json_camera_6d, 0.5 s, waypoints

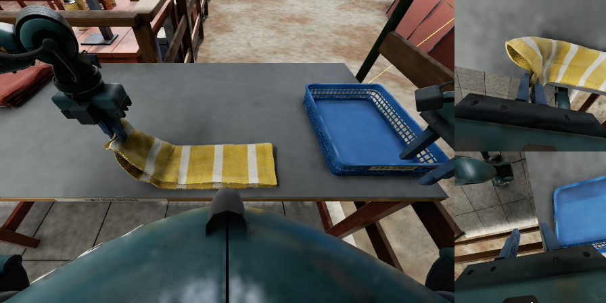R 346 27 337, 0 62 78, -1 -78 62, 45. L -250 -36 428, 2 62 79, 100 -2 -1, 7. Base. Head 0 52. Camera 1242, 0 -62 -79
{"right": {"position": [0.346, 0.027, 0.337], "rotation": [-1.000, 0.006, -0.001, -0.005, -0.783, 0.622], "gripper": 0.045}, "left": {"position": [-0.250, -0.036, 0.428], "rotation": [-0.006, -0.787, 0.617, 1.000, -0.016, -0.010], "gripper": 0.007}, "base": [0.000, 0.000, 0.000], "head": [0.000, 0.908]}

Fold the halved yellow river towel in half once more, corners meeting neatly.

{"right": {"position": [0.346, 0.027, 0.336], "rotation": [-1.000, 0.006, -0.001, -0.005, -0.783, 0.622], "gripper": 0.045}, "left": {"position": [-0.218, -0.050, 0.409], "rotation": [-0.003, -0.786, 0.618, 1.000, 0.010, 0.017], "gripper": 0.000}, "base": [0.000, 0.000, 0.000], "head": [0.000, 0.907]}
